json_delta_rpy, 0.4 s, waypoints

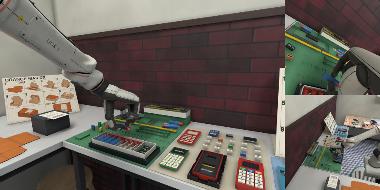R 601 136 49, 9 -6 -99, 95 -29 10, 3, tips 24 49 155, 26 83 156, 10 64 89, -15 60 80, -31 59 72. Base. Camera 97 -271 309, 83 53 -20, 53 -85 -3

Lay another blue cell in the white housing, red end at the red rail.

{"arm": {"position": {"x": -10.3, "y": -4.7, "z": 1.1}, "rotation": {"roll": -0.1, "pitch": -1.9, "yaw": 20.9}, "grip": 0.00, "thumb": {"thumb_x": 0.9, "thumb_y": 7.7, "thumb_z": -3.3}, "index": {"index_x": 1.1, "index_y": -7.1, "index_z": -3.3}, "middle": {"middle_x": 0.0, "middle_y": 0.0, "middle_z": -0.1}, "ring": {"ring_x": 0.5, "ring_y": -0.5, "ring_z": 0.6}, "little": {"little_x": 0.6, "little_y": 0.0, "little_z": -0.2}}}
